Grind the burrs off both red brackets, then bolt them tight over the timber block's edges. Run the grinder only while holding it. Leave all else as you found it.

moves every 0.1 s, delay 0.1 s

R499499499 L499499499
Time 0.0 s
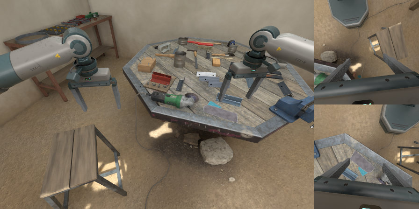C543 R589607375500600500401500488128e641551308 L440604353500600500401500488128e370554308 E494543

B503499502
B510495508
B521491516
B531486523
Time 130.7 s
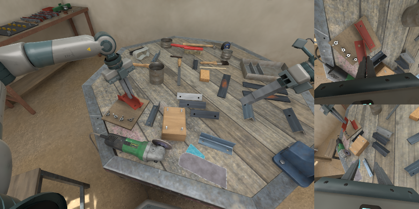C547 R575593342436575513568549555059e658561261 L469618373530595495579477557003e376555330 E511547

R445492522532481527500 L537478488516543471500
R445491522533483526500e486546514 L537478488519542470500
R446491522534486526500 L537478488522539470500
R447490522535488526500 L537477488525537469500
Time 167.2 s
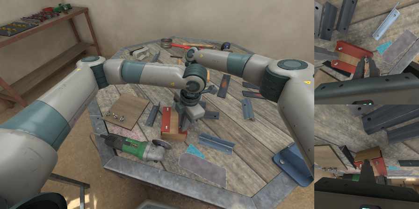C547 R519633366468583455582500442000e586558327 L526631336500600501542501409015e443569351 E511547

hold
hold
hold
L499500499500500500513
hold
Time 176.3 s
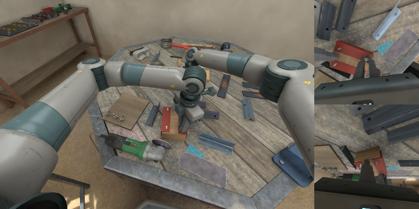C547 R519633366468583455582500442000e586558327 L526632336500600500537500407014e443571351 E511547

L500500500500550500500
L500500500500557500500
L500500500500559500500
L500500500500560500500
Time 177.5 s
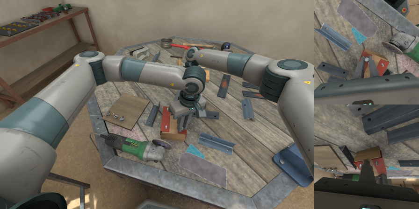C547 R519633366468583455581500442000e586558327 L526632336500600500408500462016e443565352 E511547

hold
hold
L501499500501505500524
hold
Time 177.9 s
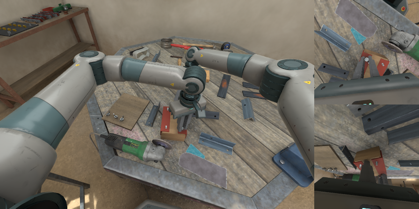C547 R519633366468583455581500442000e586558327 L526632336500600500407500463018e443565352 E511547

hold
L500500499500502500500
L500496500
L499489500
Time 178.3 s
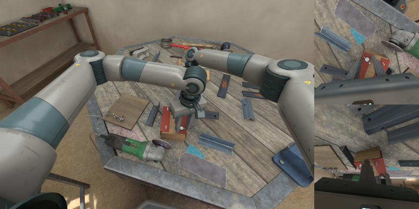C547 R519633366468583455581500442000e586558326 L526632336500600501406500466040e443565352 E511547

L495479501
L488472503500498500500
L475471508500495500497
L458478514500490500500e454483500
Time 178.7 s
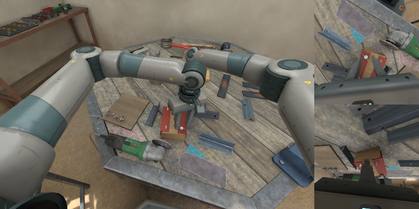C547 R519633366468583455581500442000e586558326 L523625337500600501407500464037e440560353 E511547

L442487519500487500497
L430494522500484500500
L424499523499483500500
L422501524499483500500
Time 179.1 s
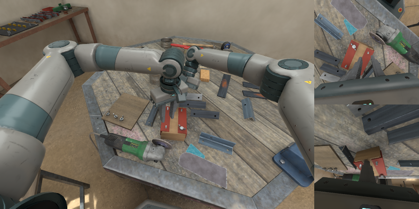C547 R519632366468583455581500442000e586558326 L502621343500600501413501450034e418557350 E511547

L421502524500483500495
L421502524500483500500
L422501524500483501497
L422501525500483501500e432498464
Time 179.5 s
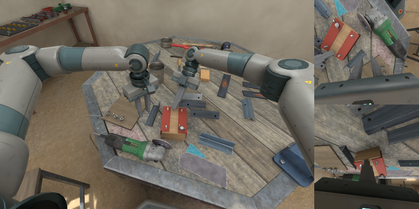C547 R519632366468583455581500442000e586558326 L477622351501600500425501434026e392558341 E511547

L425504524500484501500e441497464
L430509522500485501500
L440518518500488501500
L452528515
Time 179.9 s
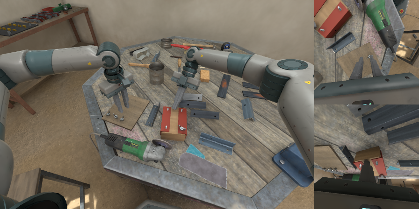C547 R519633366468583455581500442000e586558327 L454625358500600500437500422026e374558329 E511547

L465532511500496500497
L476530508500498500497
L486522504
L493512502501500501500
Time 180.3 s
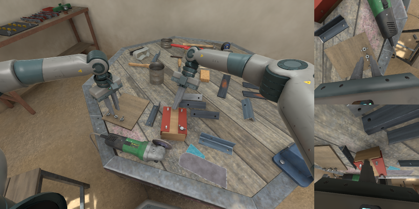C547 R519633366468583455581500442000e586558327 L444634361501600500440500420023e368562323 E511547

hold
hold
hold
hold
hold
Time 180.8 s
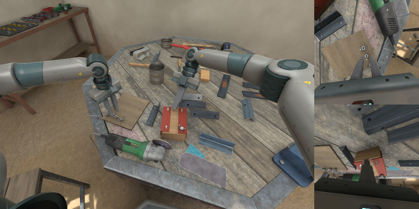C547 R519633366468583455581500442000e586558327 L443636362500600501440500420023e368562323 E511547

hold
hold
L502499500
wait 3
L501505500
L501511499
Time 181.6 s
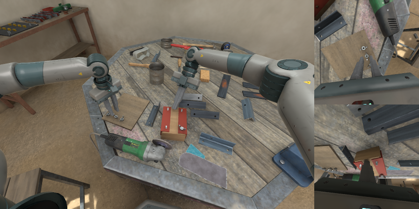C547 R519633366468583455581500442000e586558327 L443636362500600501440500420023e368562323 E511547

L501520499499501500500
L500524499
L500523499
L501518499
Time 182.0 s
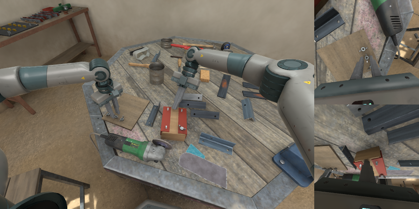C547 R519633366468583455581500442000e586558327 L443643362500600500439500421023e368566323 E511547

L501511499
hold
hold
hold
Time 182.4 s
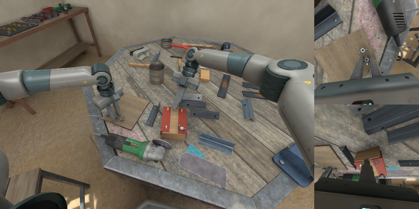C547 R519633366468583455581500442000e586558327 L444646361500600500439500421023e369567323 E511547

L500500500500500500477
hold
hold
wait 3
L502491499
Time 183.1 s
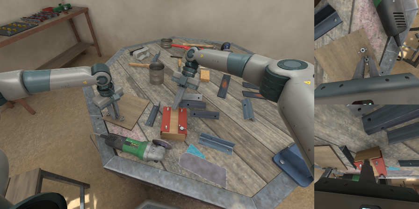C547 R519633366468583455581500442000e586558327 L443646361500600500439500421015e369567323 E511547

L504480499
L510463497501500500500e503481506
L517450493e508478510
L530445488500498500500e517478517
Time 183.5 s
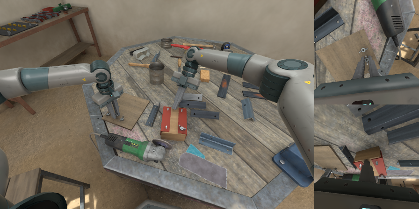C547 R519633366468583455582499442000e586558327 L445639361500600500439500421015e369562324 E511547

L543448483500496500500e527481524
L557462478499493500500e540486532
L568475474499490500500e551490537
L575485471499488500500
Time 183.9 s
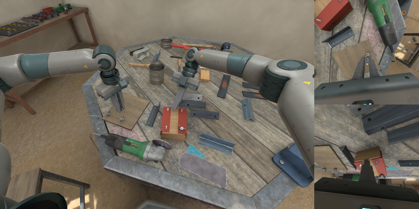C547 R519633366468583455582500442000e586558327 L459623356500600501443501418015e380557334 E511547

L579490470500486500500
L579493469500486500500
L577496470500487500500
L569502473500489500500
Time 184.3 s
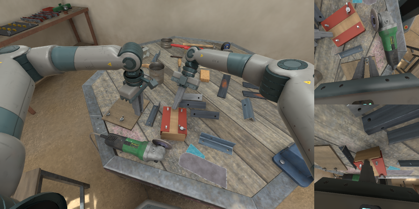C547 R519633366468583455582500442000e586558327 L484620347499600500456500410015e403557346 E511547

L558508477500492499500
L542513483500495499500
L527516489
L514514495
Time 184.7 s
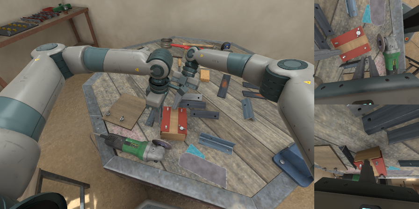C547 R519633366468583455581500442000e586558327 L502623340499600500464500407015e419560350 E511547

L506511497
L502507499
hold
hold
